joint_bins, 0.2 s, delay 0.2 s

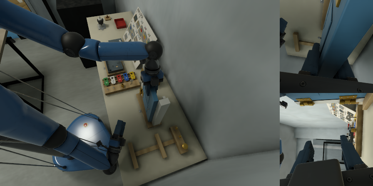R joints 63 -8 58 91 -108 -45, 337 -255 122, 73 65 21, 24 5 -97, 55. L joints -41 53 45 15 -93 -67, 531 -249 274, -11 -25 -96, 95 -32 -3, 29. Torso joints 806. Base. Camera 267 -491 862, 31 39 -86, 82 -58 3

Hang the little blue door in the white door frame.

129 127 129 128 127 128 149 127 123 140 129 121 122 0 128 128 128 128
